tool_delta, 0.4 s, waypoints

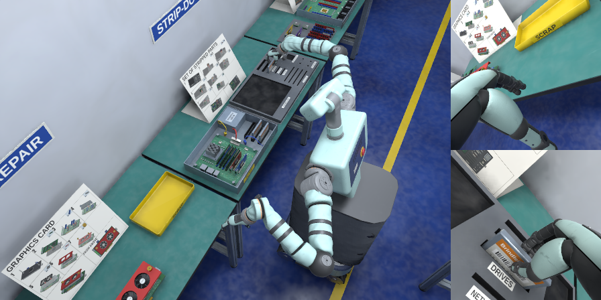R 188 1445 1695, -1 100 2, -88 -2 48, 9, tips 13 29 104, 18 50 105, 3 50 106. L -40 1399 635, 0 100 0, 100 0 3, 81, tips 13 10 103, 18 -89 104, 3 -90 105. Base. Camera 1511, -5 80 59, 100 6 0

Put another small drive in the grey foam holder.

R500500500500500500510t500495500i500503500m500505500 L500500500500500500500 B500500500
